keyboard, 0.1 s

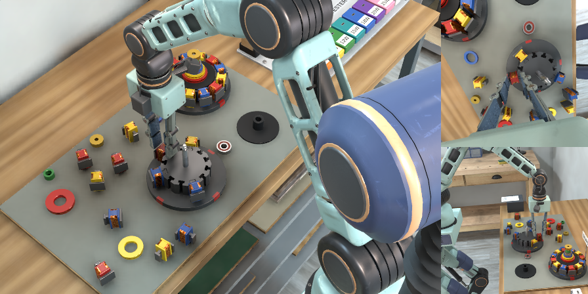R -115 1026 855, 2 100 -2, 77 -3 -64, 30. Base. Camera 1106, 0 77 64, 100 0 0

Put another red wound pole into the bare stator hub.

> a7 r7 s1 e2
